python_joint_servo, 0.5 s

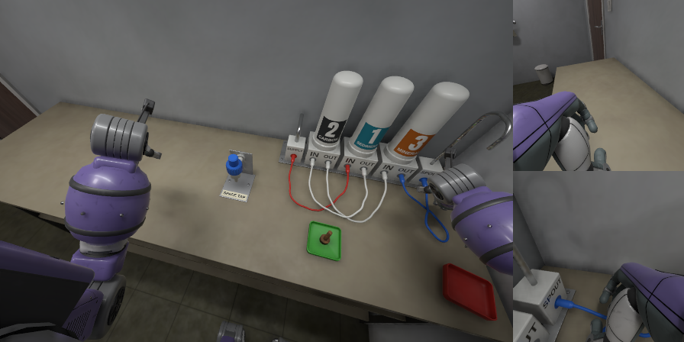R joints 51 47 -41 80 15 -75 134, 564 -428 69, 52 8 -85, -9 -98 -15, 15, tips 17 26 106, 17 69 108, 6 43 75, -10 40 66. L joints 21 20 12 130 -13 -107 85, 411 395 195, 45 -2 -89, 2 -100 4, 15, tips 17 -26 106, 17 -68 108, 6 -44 75, -10 -40 66. Torso joints 485. Base. Head 14 52. Camera 130 18 589, 60 15 -79, 24 -97 0
right.servo_j([0.883, 0.813, -0.720, 1.389, 0.266, -1.306, 2.342])
right.gripper.move(0.015)
right.move_thumb(0.017, 0.026, 0.106)
right.move_index(0.017, 0.069, 0.108)
right.move_middle(0.006, 0.043, 0.075)
right.move_ring(-0.010, 0.040, 0.066)
left.servo_j([0.370, 0.353, 0.203, 2.272, -0.231, -1.875, 1.489])
left.gripper.move(0.015)
left.move_thumb(0.017, -0.026, 0.106)
left.move_index(0.017, -0.068, 0.108)
left.move_middle(0.006, -0.044, 0.075)
left.move_ring(-0.010, -0.040, 0.066)
torso.move(0.485)
base.move(0.000, 0.000, 0.000)
head.move(0.243, 0.909)

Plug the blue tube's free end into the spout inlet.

right.servo_j([0.730, 0.952, -0.683, 1.828, 0.293, -1.550, 2.497])
right.move_index(0.017, 0.068, 0.108)
right.move_middle(0.006, 0.044, 0.074)
left.servo_j([0.374, 0.354, 0.203, 2.274, -0.231, -1.879, 1.488])
torso.move(0.484)
head.move(0.241, 0.906)
